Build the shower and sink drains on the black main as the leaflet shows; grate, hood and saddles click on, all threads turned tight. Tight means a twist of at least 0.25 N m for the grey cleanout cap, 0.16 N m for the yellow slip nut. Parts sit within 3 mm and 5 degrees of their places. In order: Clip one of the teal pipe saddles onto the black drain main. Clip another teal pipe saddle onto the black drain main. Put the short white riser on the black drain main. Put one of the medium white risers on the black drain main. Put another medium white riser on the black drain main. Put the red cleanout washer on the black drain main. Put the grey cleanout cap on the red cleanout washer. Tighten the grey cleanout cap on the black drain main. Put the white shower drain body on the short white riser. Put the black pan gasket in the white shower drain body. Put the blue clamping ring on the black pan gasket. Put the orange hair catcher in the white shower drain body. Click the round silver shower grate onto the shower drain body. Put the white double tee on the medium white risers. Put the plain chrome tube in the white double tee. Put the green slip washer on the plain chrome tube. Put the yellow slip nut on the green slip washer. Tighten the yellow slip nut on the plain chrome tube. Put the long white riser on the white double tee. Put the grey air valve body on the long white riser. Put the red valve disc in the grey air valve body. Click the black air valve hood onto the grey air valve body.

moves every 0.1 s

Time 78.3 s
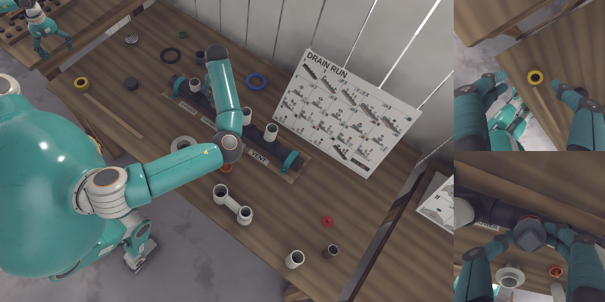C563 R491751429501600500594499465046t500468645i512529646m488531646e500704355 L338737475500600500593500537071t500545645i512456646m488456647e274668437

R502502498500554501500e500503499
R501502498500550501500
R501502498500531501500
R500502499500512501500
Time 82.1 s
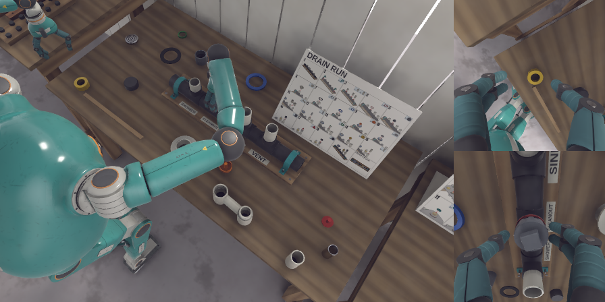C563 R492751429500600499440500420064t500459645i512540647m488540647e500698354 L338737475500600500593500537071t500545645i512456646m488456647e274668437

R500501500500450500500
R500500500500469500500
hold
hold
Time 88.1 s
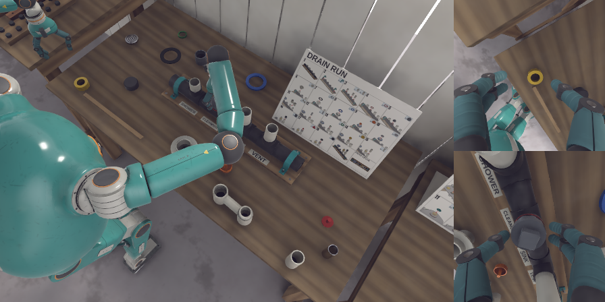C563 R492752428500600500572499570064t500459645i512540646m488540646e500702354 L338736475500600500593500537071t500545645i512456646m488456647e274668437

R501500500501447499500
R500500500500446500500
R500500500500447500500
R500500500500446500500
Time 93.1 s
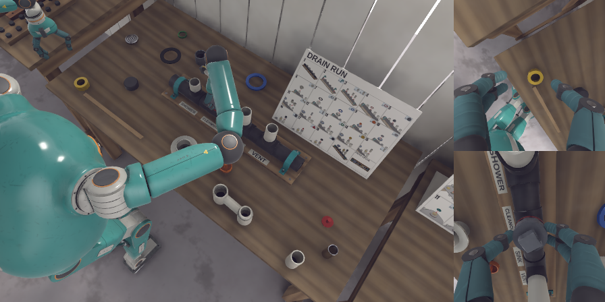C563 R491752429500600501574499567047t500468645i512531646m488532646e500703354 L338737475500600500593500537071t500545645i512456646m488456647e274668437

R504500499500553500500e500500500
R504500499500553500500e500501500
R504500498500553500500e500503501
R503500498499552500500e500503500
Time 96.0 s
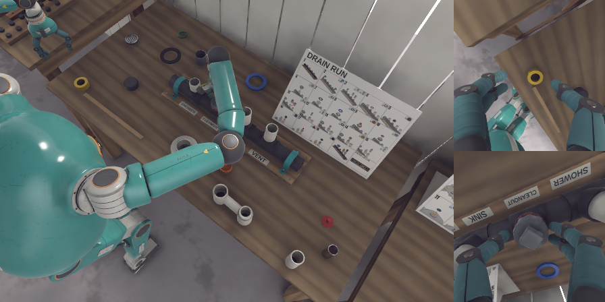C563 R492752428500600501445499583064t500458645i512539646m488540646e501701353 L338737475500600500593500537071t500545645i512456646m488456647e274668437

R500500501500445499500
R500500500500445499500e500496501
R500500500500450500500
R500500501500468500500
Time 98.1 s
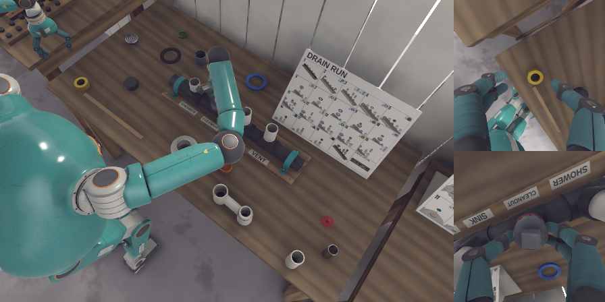C563 R492752428500600500455500589047t500469644i512533646m488532646e501701354 L338737475500600500593500537071t500545645i512456646m488456647e274668437

R501501501500549500500e500500499
R501501501500549500500
R501502501500550500500
R501502501500549500500
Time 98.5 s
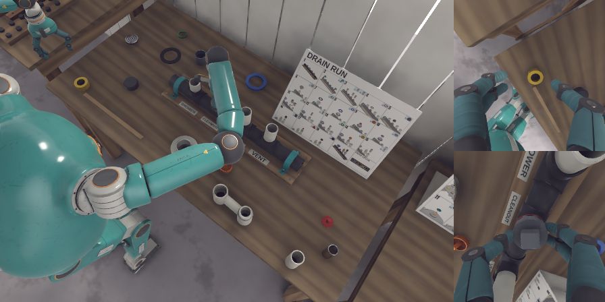C563 R491752428500600500525500597047t500468645i512532646m488531646e501702354 L338737475500600500593500537071t500545645i512456646m488456647e274668437

R501502501500550500500
R501502501500550500500i500479495m500480495
R502502501500549500500e500501500
R502503501500549500500
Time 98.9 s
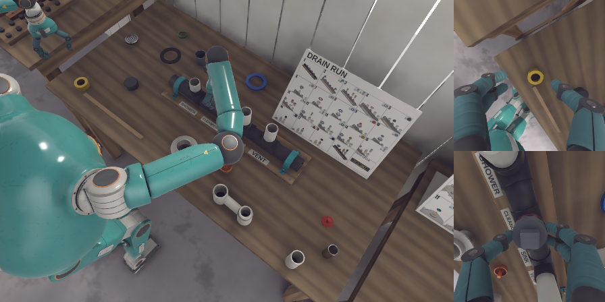C563 R491752428500600500584500555047t500467645i512531646m488530646e500703354 L338737475500600500593500537071t500545645i512456646m488456647e274668437

R502503501500549500500
R502503501500548500500
R502503501500545500500
R502503501500541500500e499501501
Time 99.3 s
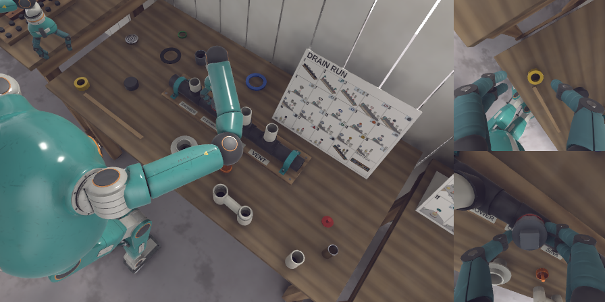C563 R491752428500600500599500490047t500467645i512531646m488530646e500704354 L338737475500600500593500537071t500545645i512456646m488456647e274668437

R502503501500535500500
R502503501500529500500
R503503501500523500500
R503503501500514500500
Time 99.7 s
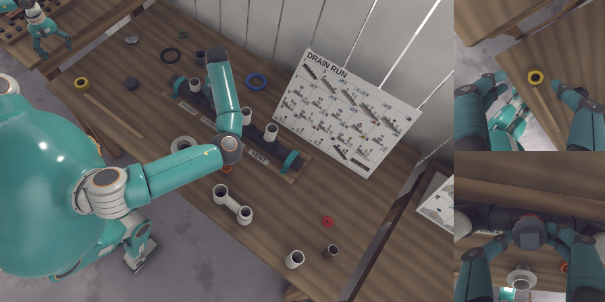C563 R491752428500600500589500454047t500467645i512531646m488531646e500705354 L338737475500600500593500537071t500545645i512456646m488456647e274668437

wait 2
R503502501t500521495i500485497m500485497
Rt500507499i500495499m500495499
R502501501t500499500i500501500m500501500
R502499500t500498500i500502500m500502500
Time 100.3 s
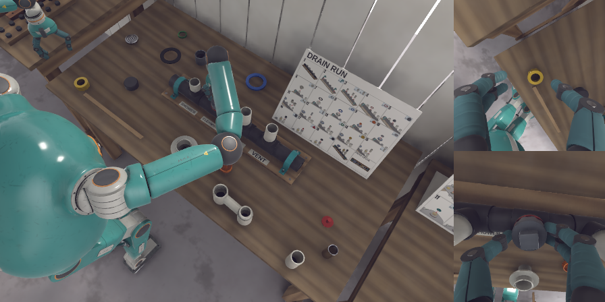C563 R491752429500600500588500452050t500465645i512531646m488532646e500705355 L338737475500600500593500537071t500545645i512456646m488456647e274668437

R501493500t500498500i500504500m500503500
R500485500t500498500i500505500m500504500
R500476500t500495500i500507500m500507500
R500472500t500496500
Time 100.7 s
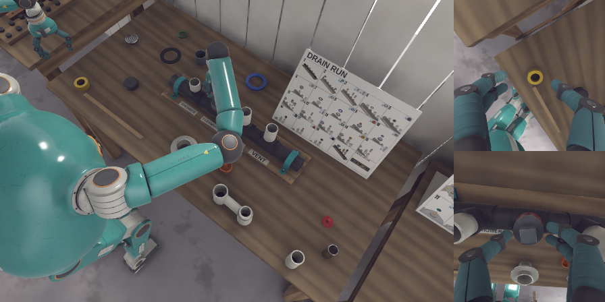C563 R492746429501600500588500452058t500461645i512536646m488536646e500702355 L338737475500600500593500537071t500545645i512456646m488456647e274668437

R499475500e501480502
R499481500e501479501
R500489500e501486499
Re500495501
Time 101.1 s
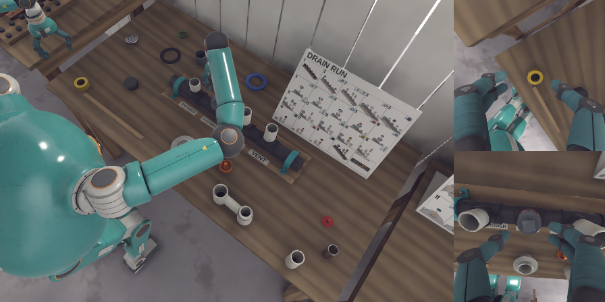C563 R492738429501600500587500452064t500459645i512539646m488539646e500695355 L338737475500600500593500537071t500545645i512456646m488456647e274668437

hold
hold
R498503490500495500500t500496500i500505500m500505500
R495505479500488500500t500494500i500507500m500507500
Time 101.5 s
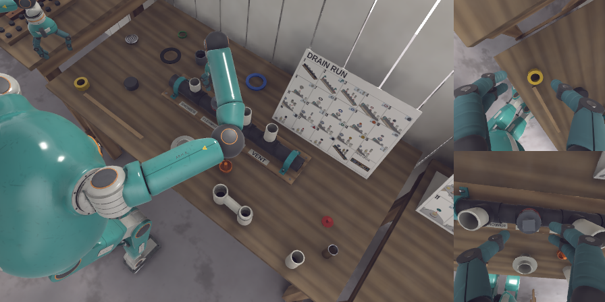C563 R491738427501600500589499454066t500458645i512540646m488540646e501695354 L338737475500600500593500537071t500545645i512456646m488456647e274668437

R491508467500481500500
R486510459500476500500m500503500
R480511454500472500500
R475512455500471500500
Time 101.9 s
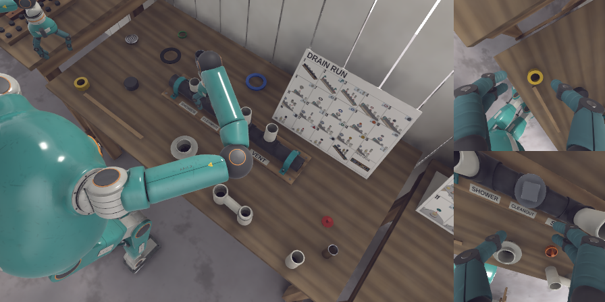C563 R485742410501600501599499486076t500453645i512546646m488546646e506698339 L338737475500600500593500537071t500545645i512456646m488456647e274668437

R470513458499471500500e507501469
R467513462499471500500
R463512466499472500500
R462511470499473500500
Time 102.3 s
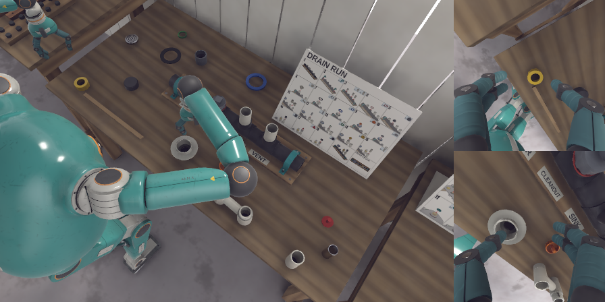C563 R471748393501600501596499530076t500453645i512546646m488546646e508699329 L338737475500600500593500537071t500545645i512456646m488456647e274668437

R468509478499479501500
R477506487499485501500
R488503494
R496501498500498500500
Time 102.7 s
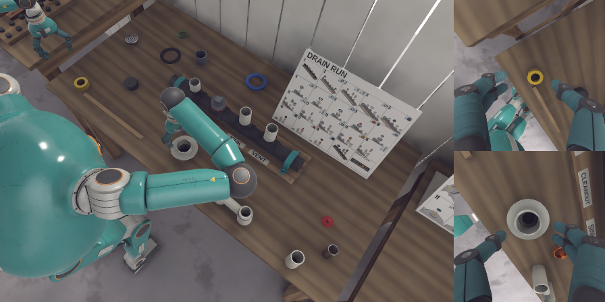C563 R461750386501600500586499551076t500453645i512546646m488546646e508701329 L338737475500600500593500537071t500545645i512456646m488456647e274668437

hold
hold
R500507500t500504500i500497500m500497500
R499514500t500512500i500491500m500491500
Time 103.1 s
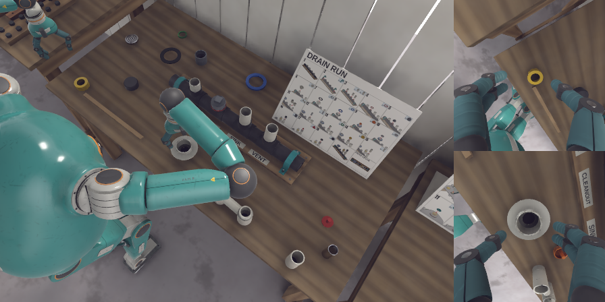C563 R461751386501600500586499551075t500454645i512546646m488545646e508701329 L338737475500600500593500537071t500545645i512456646m488456647e274668437

R498518501t500506500i500495500m500495500
R498520501t500497500i500501500m500501500
R499519500t500494500
R500516500
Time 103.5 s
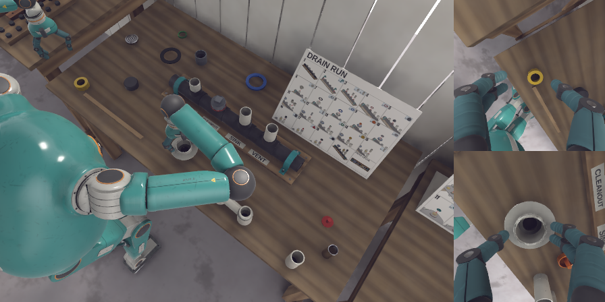C563 R460760386500600500586500551069t500457645i512542646m488542646e508706329 L338737475500600500593500537071t500545645i512456646m488456647e274668437

R500509500
hold
hold
hold
Rt500509500i500491500m500491500
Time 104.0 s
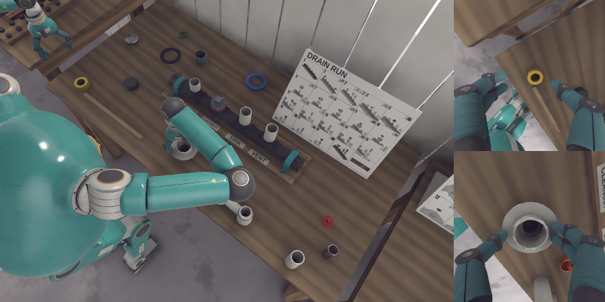C563 R460762386500600500586499551071t500456645i512543646m488543646e507707328 L338737475500600500593500537071t500545645i512456646m488456647e274668437

Rt500512500i500488500m500488500
Rt500512500i500488500m500488500
Rt500504500i500497500m500497500
Rt500520495i500486497m500486497
Rt500536486i500473492m500473492
Rt500543480i500466489m500466489
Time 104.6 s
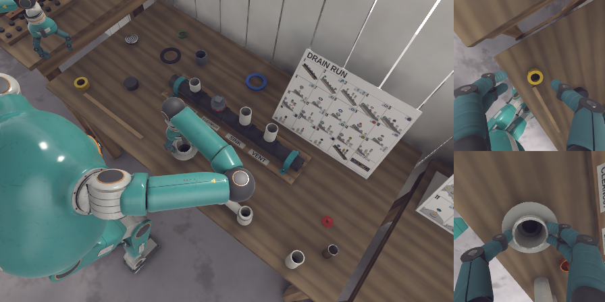C563 R460762386500600500586499551052t500466645i512534646m488534646e507707328 L338737475500600500593500537071t500545645i512456646m488456647e274668437

Rm500466489
Rt500543479i500463487m500463487
Rt500543480
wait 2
R500489500
R500476502
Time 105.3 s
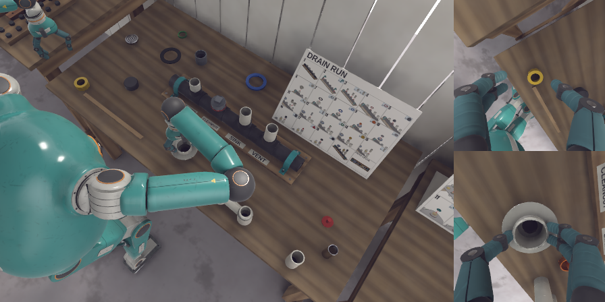C563 R460760386500600501586499551051t500467645i512535646m488535646e507706328 L338737475500600500593500537071t500545645i512456646m488456647e274668437

R503464510e501479510
R506457520
R510459531
R513464540
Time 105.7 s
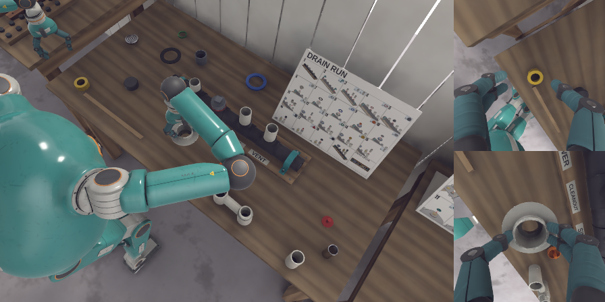C563 R463744395501600501586499551051t500467645i512535646m488535646e507698335 L338737475500600500593500537071t500545645i512456646m488456647e274668437

R514468545500499501500e492476530
R514469545e490472530
R515467545e487470531
R515469545e485477531
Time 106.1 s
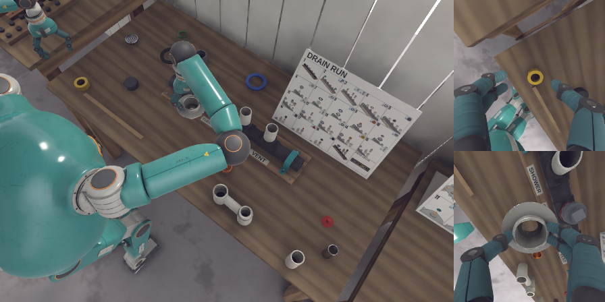C563 R469730414500600500586500552051t500467645i512535646m488535646e503687349 L338737475500600500593500537071t500545645i512456646m488456647e274668437

R515472546e482477532
R514481544e481479529
R511496532e486490521
R507510518e493501512
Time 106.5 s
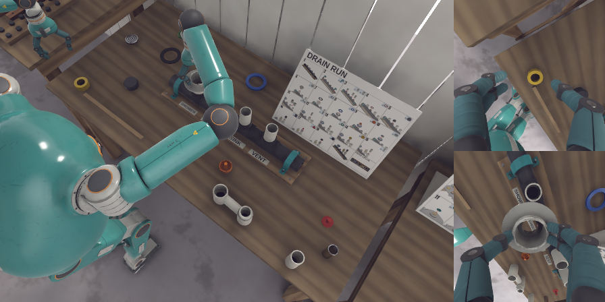C563 R475722432500600500586500552051t500467645i512535646m488535646e495679361 L338737475500600500593500537071t500545645i512456646m488456647e274668437

R504513507
hold
hold
hold
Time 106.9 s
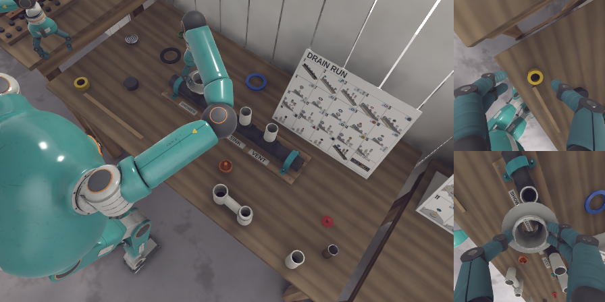C563 R476725434500600500586500552051t500467645i512534646m488535646e495681362 L338737475500600500593500537071t500545645i512456646m488456647e274668437

R494502509
R489505518
R486506524501500499500
R486506524
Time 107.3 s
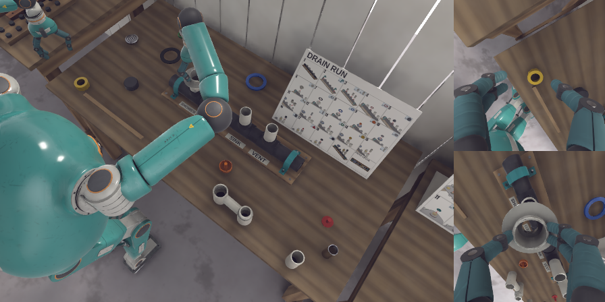C563 R472727440501600501586499552051t500467645i512534646m488535646e491682368 L338737475500600500593500537071t500545645i512456646m488456647e274668437

R489506518
R493507511501500500500
R497508505
R499510501
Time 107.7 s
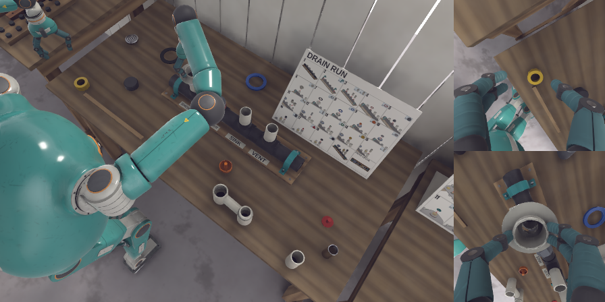C563 R468730446501600502586498552051t500467645i512534646m488535646e487683373 L338737475500600500593500537071t500545645i512456646m488456647e274668437

R500511500
R500511500
R500512500
R500512500
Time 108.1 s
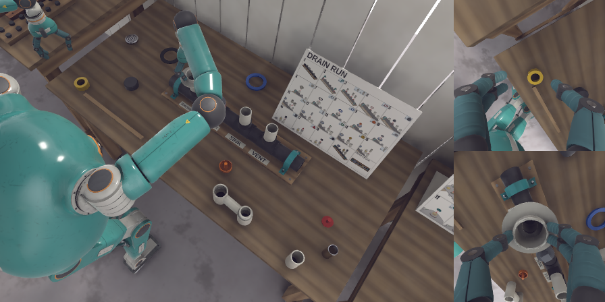C563 R468734446501600502586498552051t500467645i512534646m488535646e487686373 L338737475500600500593500537071t500545645i512456646m488456647e274668437

R501513500
R501516500
R501517500
R501516500
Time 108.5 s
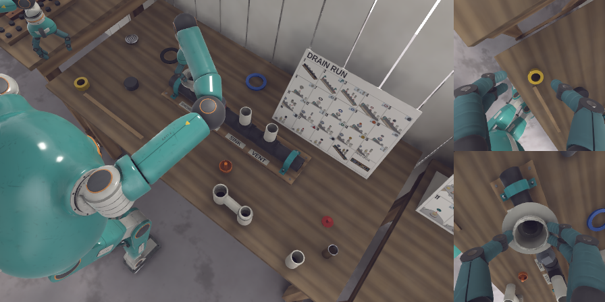C563 R468736446501600503586497552051t500467644i512535646m488535646e488687373 L337736474500600500593500537071t500545645i512456646m488456647e274668437

R501512500
R501507500
R501506500
hold
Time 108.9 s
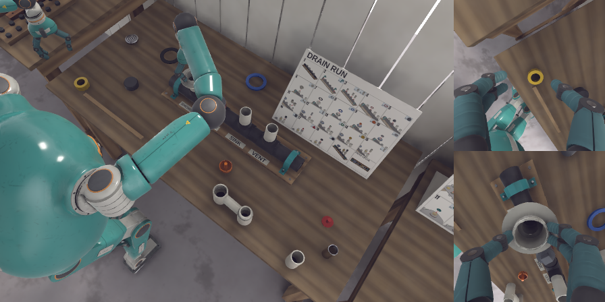C563 R468736446501600502585498552051t500467644i512535646m488535646e488687373 L338737475500600500593500537071t500545645i512456646m488456647e274668437

hold
R501510500
R501513500
R501516500
R501519500
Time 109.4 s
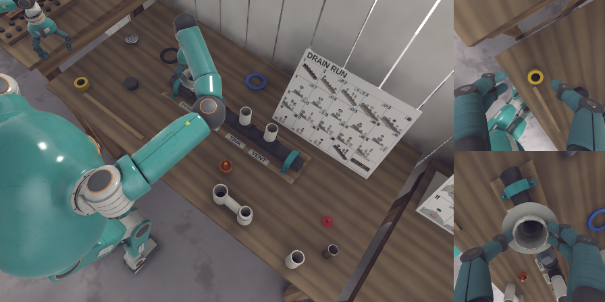C563 R468736446501600503586497552051t500467644i512535646m488535646e488687373 L337736474500600500593500537071t500545645i512456646m488456647e274668437

R501520500
R501519500
R501514500e501502500
R501509500
R501508500
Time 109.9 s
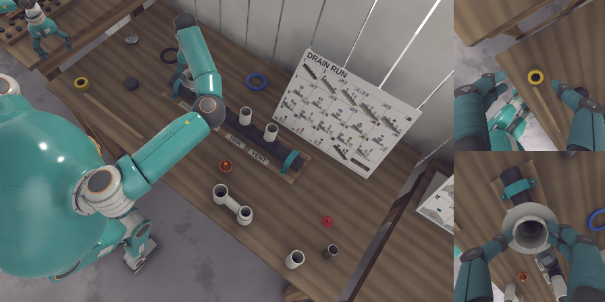C563 R468736446501600502586498552051t500467644i512535646m488535646e488686373 L338737475500600500593500537071t500545645i512456646m488456647e274668437

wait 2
R501508500
hold
R501512500
R501515500
R501519500
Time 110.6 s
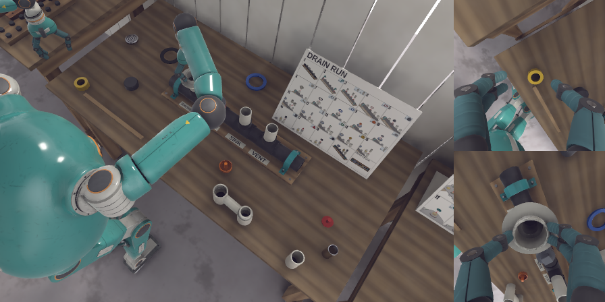C563 R468736446501600503586497552051t500467644i512535646m488535646e488686373 L337736475500600500593500537071t500545645i512456646m488456647e274668437

R501522500
R501523500
R501522500
R501516500
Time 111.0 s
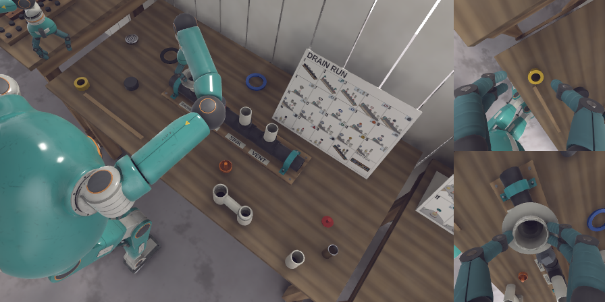C563 R468736446501600503586497552051t500467644i512535646m488535646e488687373 L337736474500600500593500537071t500545645i512456646m488456647e274668437

R501511500
R501510500
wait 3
R501508500t500534488i500472493m500472493
R501506500t500512498i500490499m500490499
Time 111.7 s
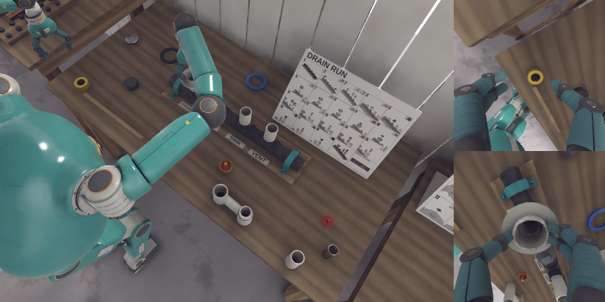C563 R468736446502600503586497552051t500467644i512535646m488535646e488686373 L338736475500600500593500537071t500545645i512456646m488456647e274668437

R501504500t500499500i500501500m500501500
R501500500t500498500i500502500m500502500
R500492500t500498500i500503500m500503500
R500482500t500497500i500504500m500504500
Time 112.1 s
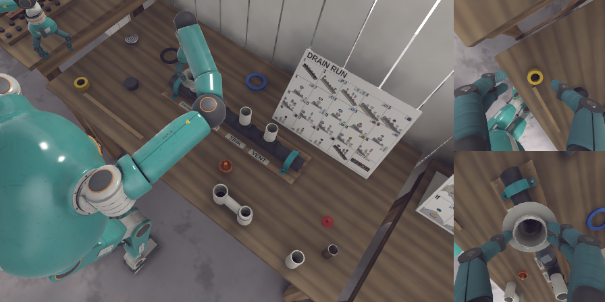C563 R468733446501600502586498552057t500464644i512538646m488538646e487686373 L338737475500600500593500537071t500545645i512456646m488456647e274668437

R500477499t500494500i500505500m500505500
R500478499t500494501m500503500
R500487500i500502500
hold
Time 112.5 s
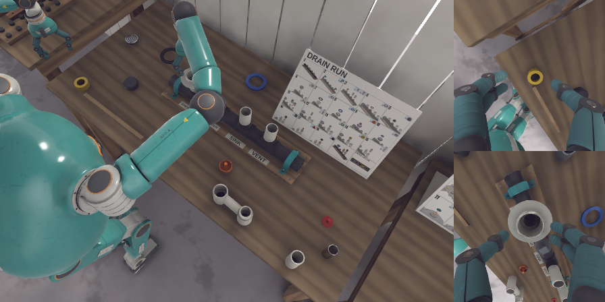C563 R468726446501600502586498552067t500458645i512542646m488541646e487682373 L338736475500600500593500537071t500545645i512456646m488456647e274668437

R500500500
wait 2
Lt500505502i500495501m500496501
Lt500515503i500486502m500486502
Lt500522502i500477501m500479501
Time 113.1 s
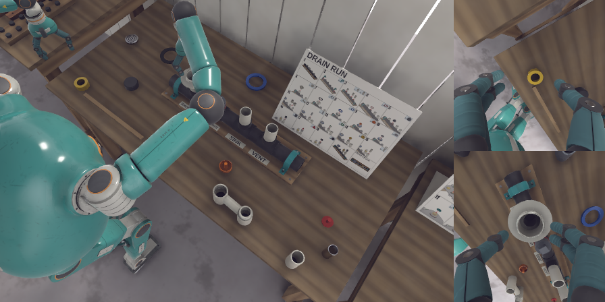C563 R468726446501600502586498552067t500457645i512542646m488541646e487682373 L338737475500600500593500537091t500555648i512447648m488447648e274668437

Lt500523499i500476499m500478499
Lt500516497m500483498
Lt500508498
hold
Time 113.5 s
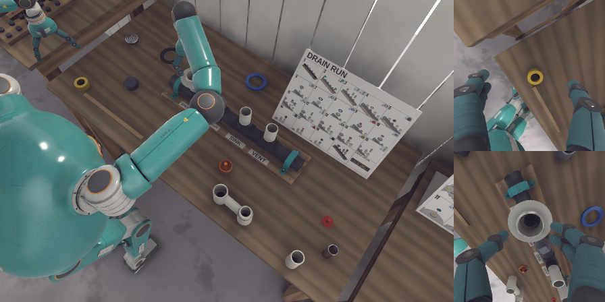C563 R468726446501600502586498552067t500457645i512542646m488541646e487682373 L338737475500600500593500537126t500574646i512427647m488426647e274668437

hold
R504500489500496500500 Lt500495500i500504500m500504500
R508501476500492500500e518498479 Lt500488500i500512500m500512500
R514501462500486500500 Lt500489500m500512500
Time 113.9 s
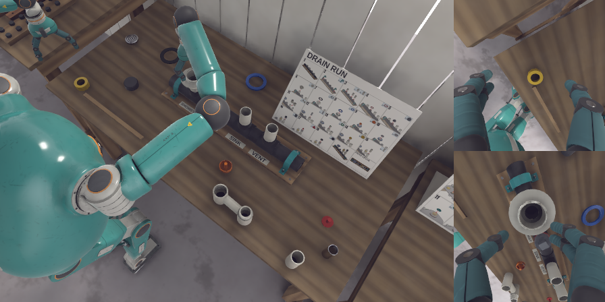C563 R471726439501600502581498559067t500457645i512542646m488541646e490681369 L338736475500600500593500537114t500566646i512435647m488435647e274668437

R517501452499482500500 Lt500490499i500510499m500511499
R519501446499480500500 Lt500493500i500510500m500511500
R519501445499480500500 Lt500495500i500511500m500512500
R519502444499480500500 Lt500495500i500512500m500512500
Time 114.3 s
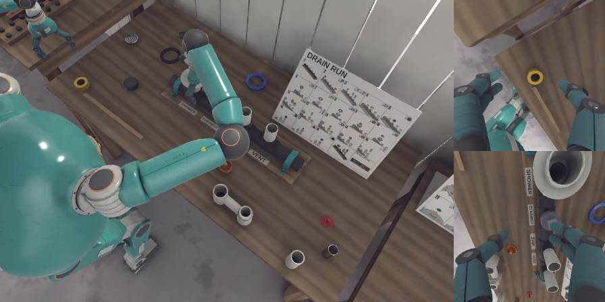C563 R478727418501600502563498578067t500457645i512542646m488541646e503683348 L338737475500600500593500537094t500558646i512446647m488447647e274668437

R519501444499480500500 Lt500494500i500511498m500512497
R519501444499479500500e511495442 Lt500492500i500511493m500512492
R519503445499479500500e506492442 Lt500492500i500512487m500513485
R518508448499480500500 Lt500491497i500512486m500511487
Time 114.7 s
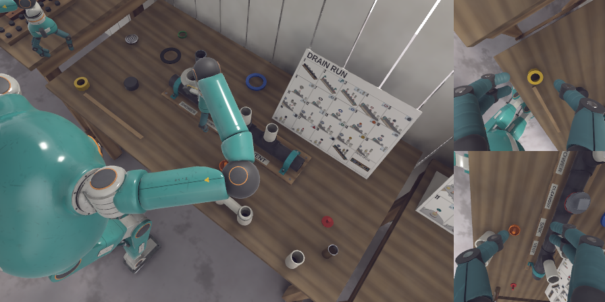C563 R486727394501600501536498593067t500457645i512542646m488541646e508681322 L338737475500600500593500537069t500550646i512462640m488464638e274668437

R517513452499481500500 Lt500491494i500511491m500510492
R512519466498485500500 Lt500491490i500511496m500510497
R506521484499490500500 Lt500488487m500506500
R502515495499494500500 Lt500489490m500505500
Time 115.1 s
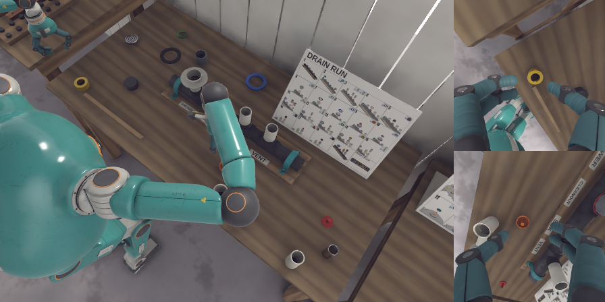C563 R491736379500600500513500599067t500457645i512542646m488541646e507681305 L338737475500600500593500537041t500534633i512476631m488476631e274668437

Lt500491494i500503500
Lt500494498
Lt500495500i500501500
Lt500495500
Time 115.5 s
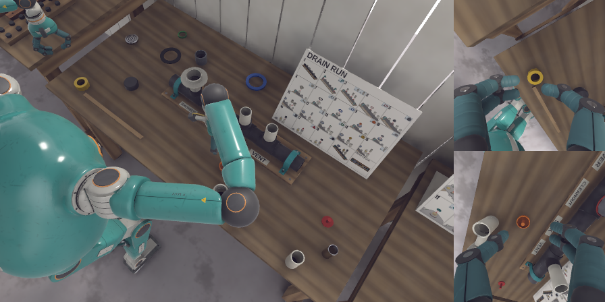C563 R491736379500600500512500599067t500457645i512542646m488541646e507681305 L338737475500600500593500537031t500526630i512478631m488478631e274668437

B500499499
B503498493
B508496481
B513494467
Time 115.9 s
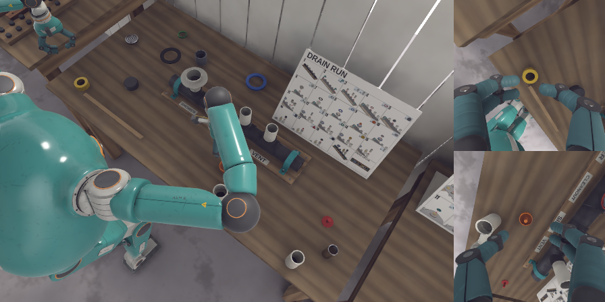C563 R494736376500600500514500599067t500457645i512542646m488541646e508681302 L342736476500600500594500535028t500523630i512478631m488478631e278668440

B517491454
B521488443
B525486435
B527485430
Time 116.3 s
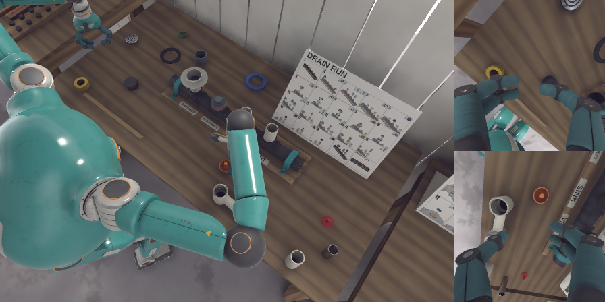C563 R510736355500600500533500594067t500457645i512542646m488541646e509681283 L381737482500600500599500516028t500523630i512478631m488478631e306668457

B527485427
B527485426
B527485428
B525486435
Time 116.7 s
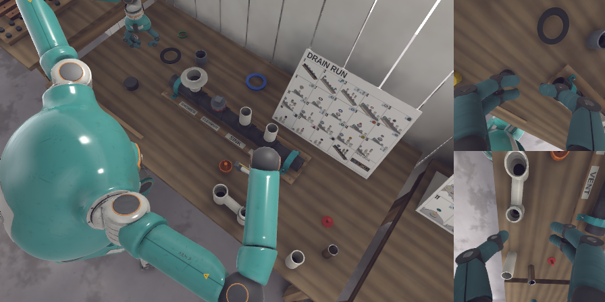C563 R524736329500600500553500585067t500457645i512542646m488541646e507681258 L425737481500600500600500495028t500523630i512478631m488478631e347668472

B522487441
B518490452
B513493464
B508496477
